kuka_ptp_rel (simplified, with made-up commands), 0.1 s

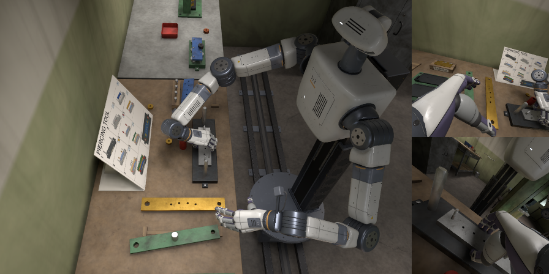R joints 72 14 -97 47 114 -109 -136, 500 -143 45, -21 -5 -98, -97 15 20, 55, tips 15 14 124, 21 84 126, 4 82 126, -12 81 122, -28 77 109. L joints 9 39 9 115 72 -70 38, 518 252 229, 7 -77 -64, -100 -9 0, 96, tips 15 12 123, 21 -106 124, 4 -106 125, -13 -107 122, -28 -104 102. Torso joints 734. Base. Camera 788 676 1219, -21 -58 -79, -96 28 4

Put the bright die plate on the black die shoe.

R: PTP_REL {A1 -0.01, A2 -0.16, A3 -0.02, A4 -0.39, A5 -0.03, A6 -0.11, A7 -0.22}
R: GRIP(74.6)
R: SET_thumb({thumb_x 0.0, thumb_y -5.0, thumb_z 0.3})
R: SET_middle({middle_x 0.0, middle_y 2.1, middle_z -0.1})
R: SET_ring({ring_x 0.0, ring_y 2.7, ring_z 0.0})
R: SET_little({little_x 0.0, little_y 5.1, little_z 0.0})
L: PTP_REL {A1 0.10, A2 -0.02, A3 -0.10, A4 -0.11, A5 -0.04, A6 0.00, A7 -0.01}
